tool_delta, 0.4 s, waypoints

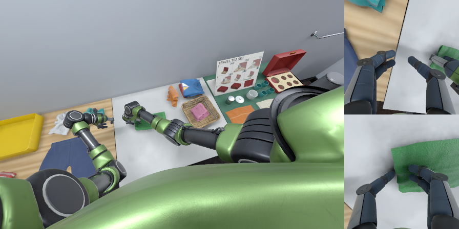R -292 878 351, 11 99 2, 97 -11 21, 30, tips 0 -24 145, 12 24 147, -12 24 147. L -450 775 300, -4 99 14, 90 -3 44, 26, tips 0 22 146, 12 -21 147, -12 -21 147. Base. Camera 1682, 0 90 44, 100 0 0

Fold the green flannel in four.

R499502505499500500497t500503500i500497500m500497500 L500500500500500500501t500500500i500500500m500500500 B500500500
